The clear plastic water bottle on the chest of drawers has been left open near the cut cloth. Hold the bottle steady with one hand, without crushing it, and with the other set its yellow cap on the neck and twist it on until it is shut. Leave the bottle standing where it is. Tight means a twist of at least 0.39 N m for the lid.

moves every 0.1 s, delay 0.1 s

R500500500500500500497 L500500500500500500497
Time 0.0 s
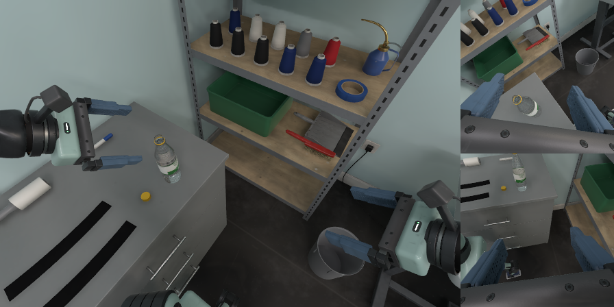C553 R553603292443561555562489577094e563563189 L454587327565558549526543414094e447561231

R497502503 L499502500
R493504507500499501497 L498506501499501502497
R485510515500497502500 L495512503498501504500
R477515524500495503497 L492519504496502506497
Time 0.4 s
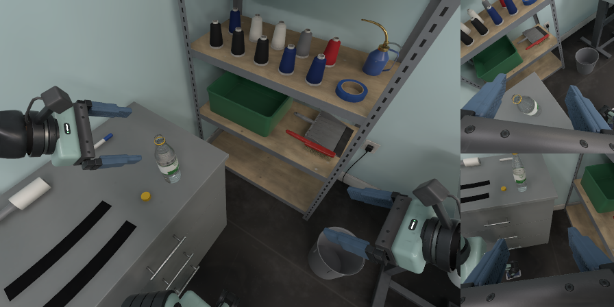C553 R551604294442560555562489578088e564563191 L453589328565559548525543413088e447561232

R468521534500494504500 L488526506495502508500
R461525541501493504497 L485534507494503511497
R457529544501493505500 L483541508493503513500
R455530545501492505500 L482545508492504515497
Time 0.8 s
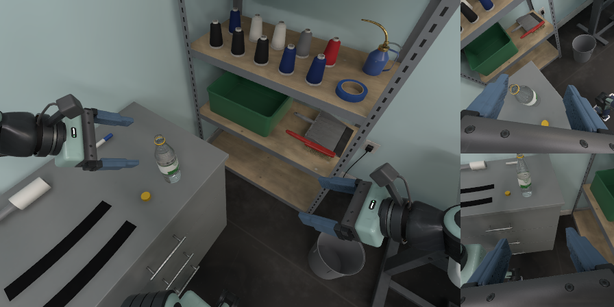C553 R542611305436558551557491582082e565563200 L449597329560567543519541411082e447560236

R453531545500492506500 L481548508491504515500
R453531545500492506500 L481549508491505516497
R452531544500492506500 L482550508491504516500
R452531543501492505497 L482549507491504516497
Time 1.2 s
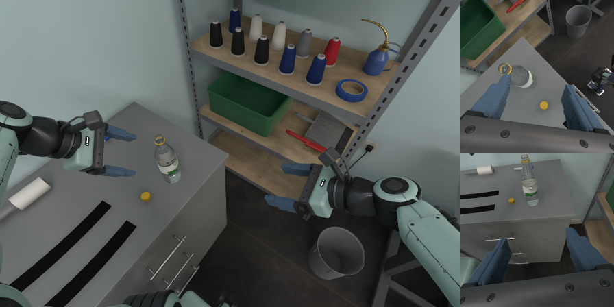C553 R526621320428553544549495587082e566566220 L443613332549580533508534406076e446559244

R451531542501492505497 L483549506491504516500
R450532541501492505500 L483549506491504516497
R449532539501492506500 L484550505491505516500
R449533538501492506500 L484550505491505516497
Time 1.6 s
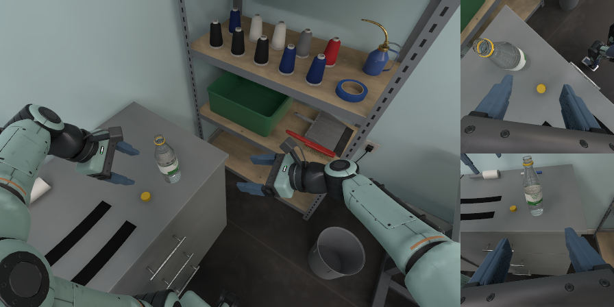C553 R510632334421549537541497591079e564573240 L438629334535591522498524403070e447559253

R448532536501492506500 L485550504491505515500
R447533534501492506500 L487550504492504515497
R445533532501492505500 L487548503492504515500
R444534529501493505500 L489546503492504515497
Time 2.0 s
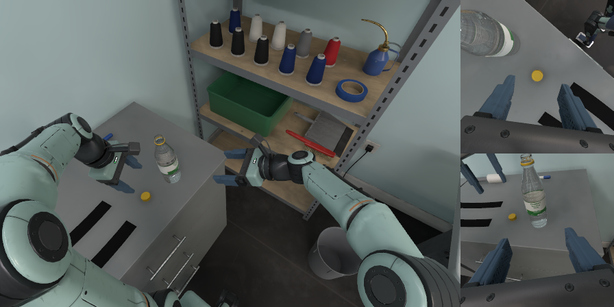C553 R493643346415543529532499595079e559586259 L433646336519598511489513402064e446560263

R446532525501493505500 L490541502493503513500
R450530520501494505500 L492535502494503511497
R460524515500495504500 L494527501495502509500
R469518509500496503500 L496519501497502507497
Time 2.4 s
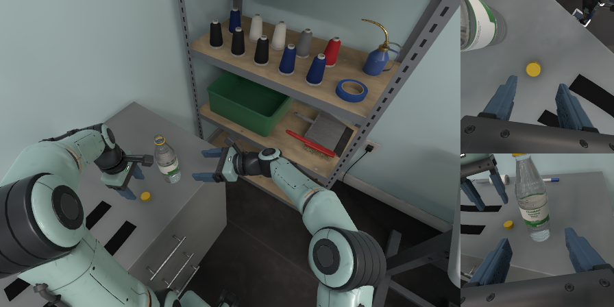C553 R475653354410538522524500597079e549602272 L430659336505600502484503401058e446562273

R481511505 L498511500498501504500
L499505500499501502497
hold
L500501500500500500497
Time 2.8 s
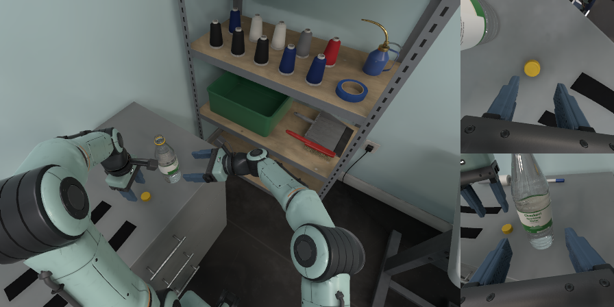C553 R469657355409536520521500598079e543609277 L429663337500600500482500402052e446563276

hold
hold
L501503501
L502507502
L504514504
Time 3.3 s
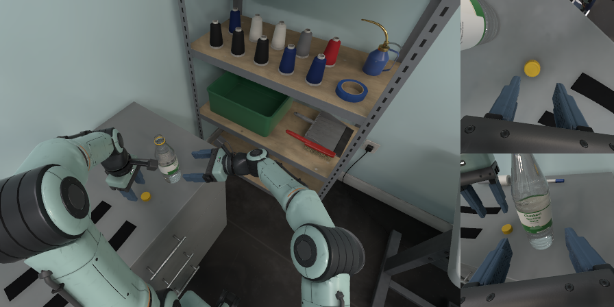C553 R469657355409536520521500598079e543609277 L429664337500600500483500402049e446563277

L506520505
L506525506
L505528505
L503526504
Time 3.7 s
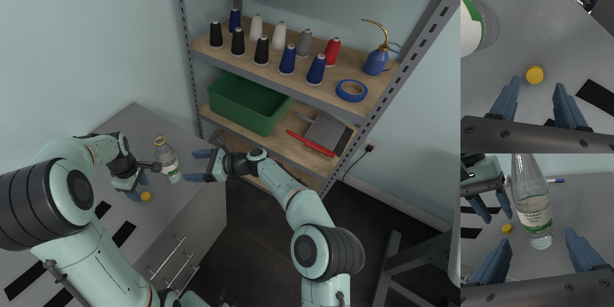C553 R469657355409536520521500598079e543609277 L431670338500600500483500402049e445565283

L502522502
L501516501
L500511500500500500492
L500507500
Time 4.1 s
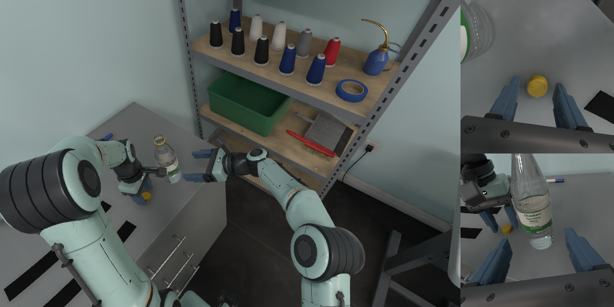C553 R469657355409536520521500598079e543609277 L431677339500600500483500402049e445567286

L500504500500500500492
L500502500
L500501500500500500492
hold
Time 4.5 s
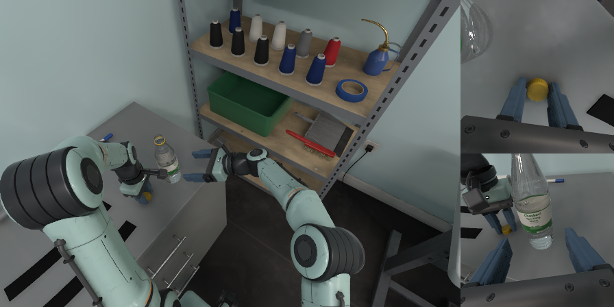C553 R469657355409536520521500598079e543609277 L431679339500600500483500402033e444568287

hold
R497502501 L500495500500498500500
R493504502 L500488500500495500492
R486507504 L500477501500491500500
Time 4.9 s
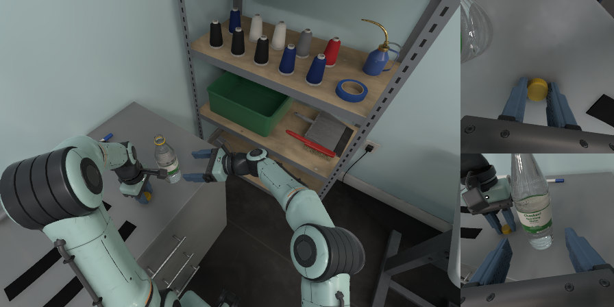C553 R468657356409536520521500598079e543609277 L431678339500600500484500401031e444568287

R479510505500499501500 L501467502500487500500
R470513506 L503456503500483500500
R464514508 L505448505500479500500
R459512508 L506443506500477500500
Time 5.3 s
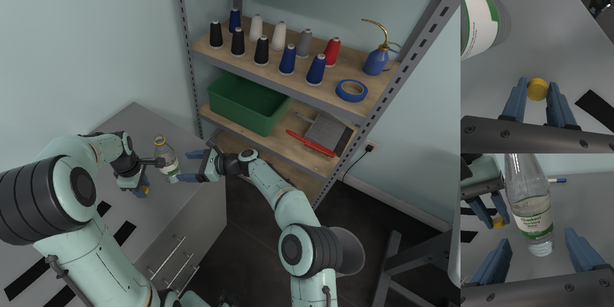C553 R461661357408536519520500598079e538614279 L432667340500600500499500400030e445565282

R460511509 L506441506500476500500
R464508507 L506441506500476500500
R471507506 L507441507500476500500
R478504504 L509442509499476500500
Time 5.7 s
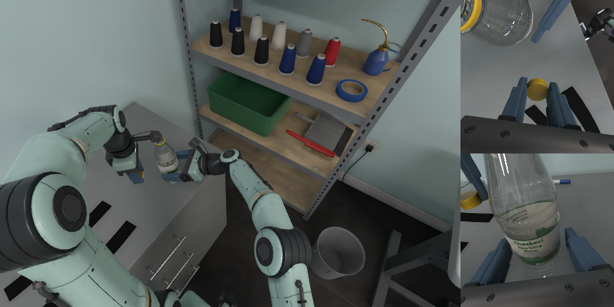C553 R447664360408536519520500598079e525624281 L434645342500600500529500404030e447561272

R484503504501500500497 L512444512499476500500
R490502502 L516448518500476500500
L522453523500476500500
R499500500500500500497 L528465530500476500500
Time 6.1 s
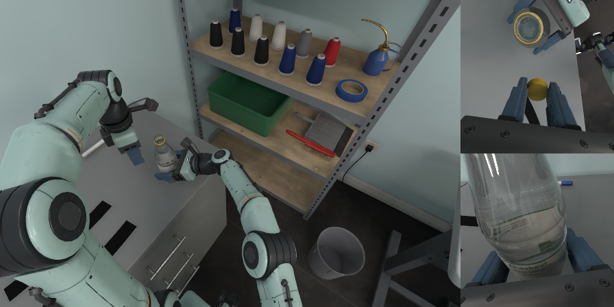C553 R443665361408536519520500598076e521628281 L439627347500600500555500416030e447561273

L533478534500477500500
R500500500500500500497 L530491532500481500500
R500500500 L524499526500485500500
R500500500500500500497 L514502516500491500500
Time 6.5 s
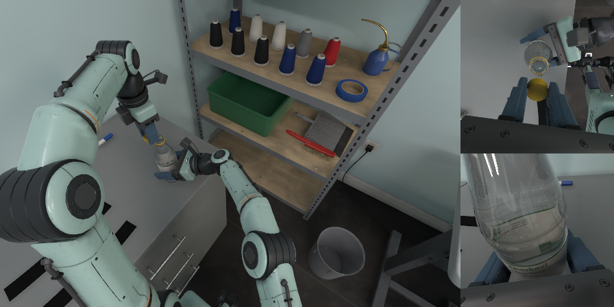C553 R443665361408536519520500598070e521628281 L448622357500600500571500430030e448564281

hold
R500499500500500500497
L501500500
R500499500500500500497
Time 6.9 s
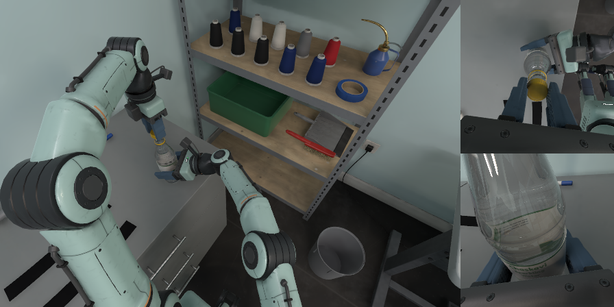C553 R443665361408536519520500598066e521628281 L450622359500600500575500434030e448566285

hold
R500499500500500500497 L500500500
R500499500500500500497
R500499501500500500497
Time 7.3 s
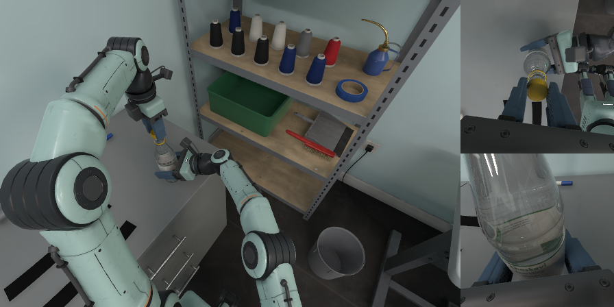C553 R443665361409536519520500598064e521628281 L451622359500600500575500434030e448566285

R500499501500500500497
hold
R500499500500500500497
hold
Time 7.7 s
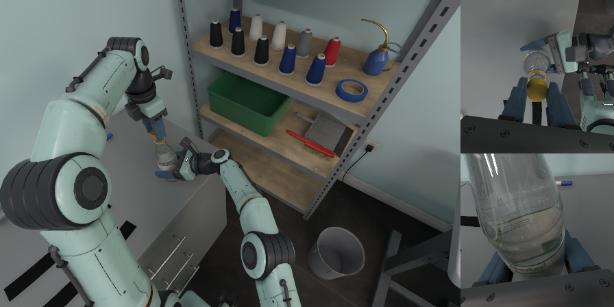C553 R443665361409536519520500598063e521629281 L450622359500600500575500434030e448566285

hold
R501499500500500500497 L500501500
L501503500
L501507501
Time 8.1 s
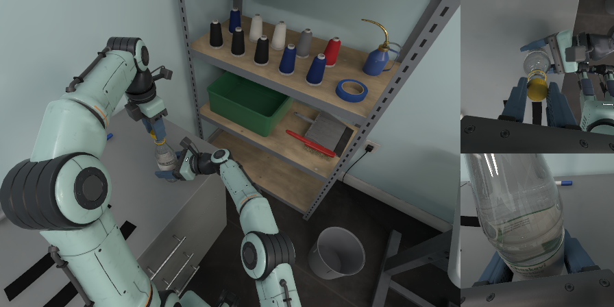C553 R443665361409536519520500598063e521628281 L450622359500600500575500434030e448566285

L501510501
R500499500 L501512501
L500512500
L500510500
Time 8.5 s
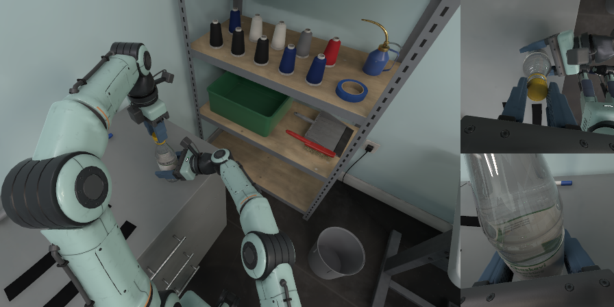C553 R443665361409536519520500598063e521628281 L451625360500600500575500434030e448566285

L500507500501502500500
L500504500501512500500
R500499500500500500497 L500502499500526500500
L500502499500544500500
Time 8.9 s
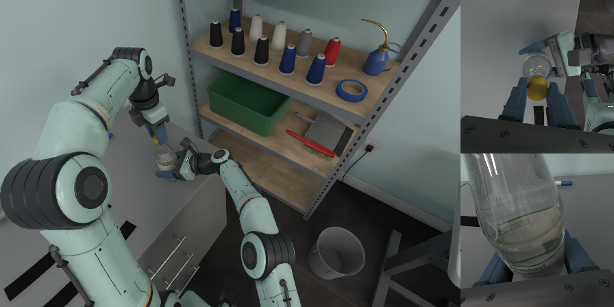C553 R443665361409536519520500598063e521629281 L451627360500600500571500429030e448566285

L500503499500558500500
L500503499500566500500
L500503499500570500500
L500503500499571500500
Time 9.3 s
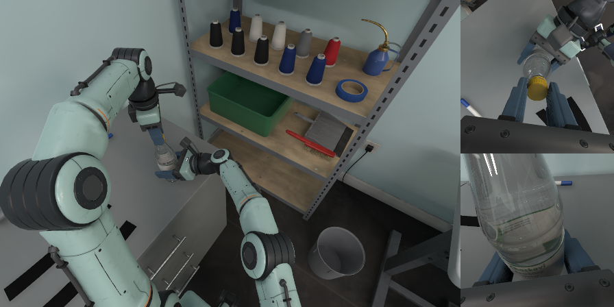C553 R443665361409536519520500598063e521629281 L451627360500600501505501400030e448566285

L500503500499571500500
L500503500500571500500
L500503499500572500500
L499503499500572500500
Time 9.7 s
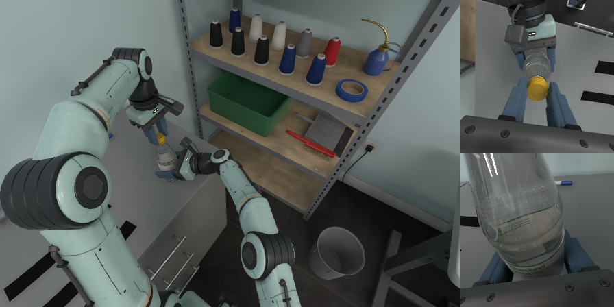C553 R443665361409536519520500598063e521629281 L451628360500600500439500420030e448566285

L499503500500572500500
L499503500499571500500
L500503500499571500500
L500503500500571500500
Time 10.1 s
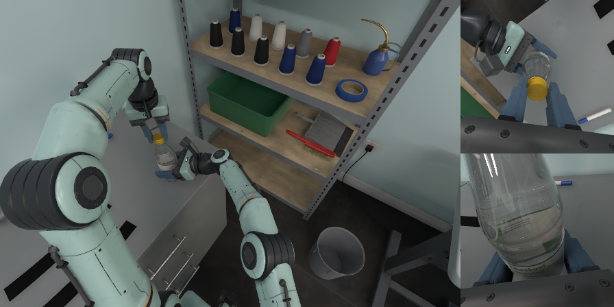C553 R443665361409536519520500598063e521629281 L450628360500600500401500489030e448566285

L500503500500572500500
L500503500500572500500
L500503500500572500500
L500503500500572500500
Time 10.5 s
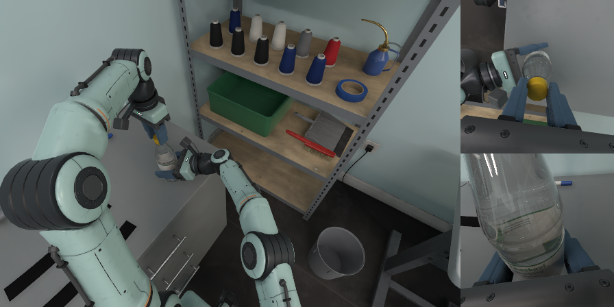C553 R443665361409536519520500598063e521629281 L450628360500600500430500572030e448566285

L500503500500571500500
L501503500500571500500
L501503500500571500500
L501503500500572500500
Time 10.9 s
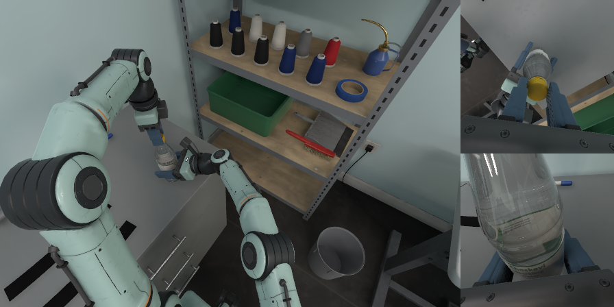C553 R443665361409536519520500598063e521629281 L450628360500600500503500600030e448566285

L501503500500570500500
L501503500500561500500
R500499499 L501503500500548501500
L500503500499531501500
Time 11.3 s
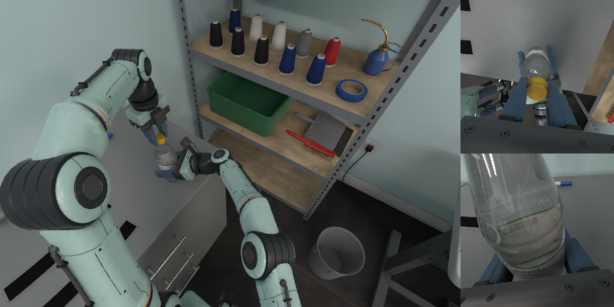C553 R443665362409536520521500598063e521628281 L451628360500600501567499575030e448566285

hold
R501500499
hold
hold
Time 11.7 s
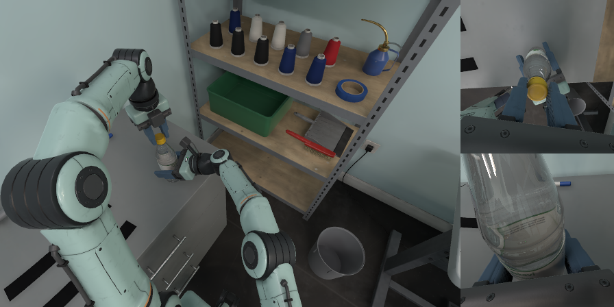C553 R443665362409536520521500598063e521628281 L451628360500600500576500565030e448566285

L499503500500509500500
L499503500500514500500
L499503500500514501500
L499503500500510501500
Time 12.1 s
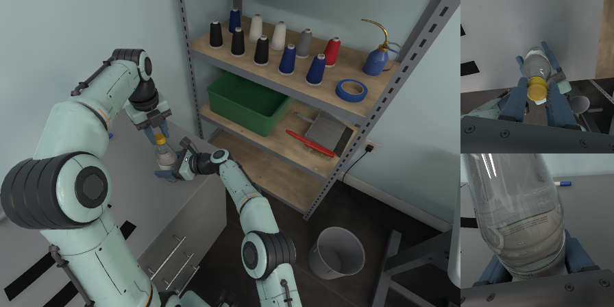C553 R443665362409536520522500598063e521628281 L451628360501600500580499559030e448566285

hold
hold
hold
L499503500500508501500
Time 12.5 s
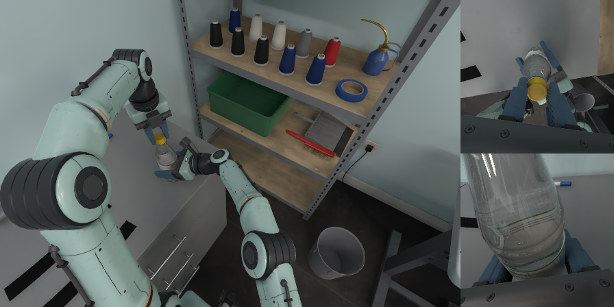C553 R443665362409536520521500598063e521628281 L451628360500600501583499555030e448566285

L499503500500514501500
L499503500500514501500
hold
hold
